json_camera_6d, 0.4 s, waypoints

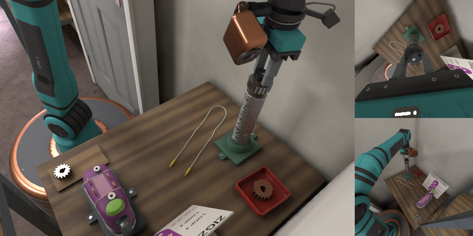R 192 -99 545, -2 65 76, 17 75 -64, 37. Camera 1373, 2 -65 -76
{"arm": {"position": [0.192, -0.099, 0.545], "rotation": [0.986, -0.116, 0.120, 0.166, 0.749, -0.641], "gripper": 0.037}}

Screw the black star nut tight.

{"arm": {"position": [0.192, -0.099, 0.545], "rotation": [0.994, 0.089, -0.055, -0.104, 0.753, -0.650], "gripper": 0.000}}
